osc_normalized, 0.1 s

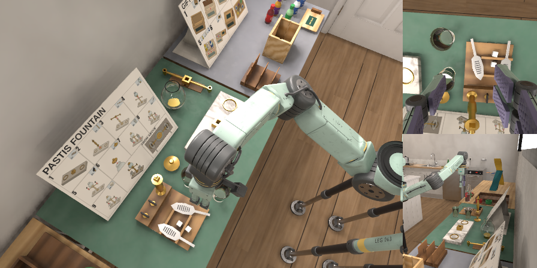R 682 232 280, -3 -1 -100, 9 100 -1, 56. Base. Camera 665 407 961, 11 -42 -90, -94 -34 4

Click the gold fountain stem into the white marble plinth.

[0.138, -0.005, -0.025, 0.002, -0.006, -0.022, 0.30, 0.000, 0.000, 0.000]
